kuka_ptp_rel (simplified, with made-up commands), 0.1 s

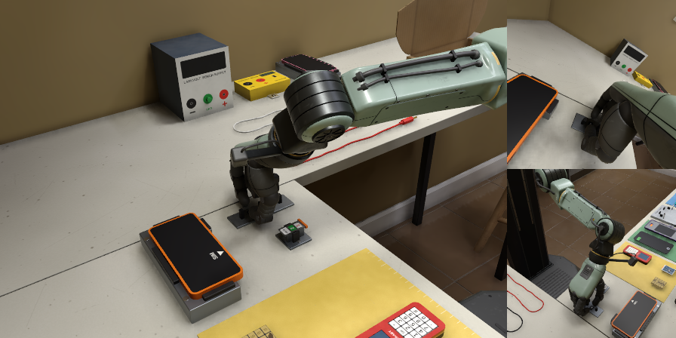R joints 10 22 67 -38 -79 89, 639 -225 4, 12 -3 -99, -5 -100 2, 7, tips 22 37 129, 24 75 131, 8 52 89, -13 48 80. Torso joints 738. Camera 893 336 461, -36 -77 -52, -89 46 -6

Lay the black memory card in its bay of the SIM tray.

PTP_REL {A1 0.02, A2 0.22, A3 -0.66, A4 -0.04, A5 0.33, A6 0.23}
GRIP(7.0)
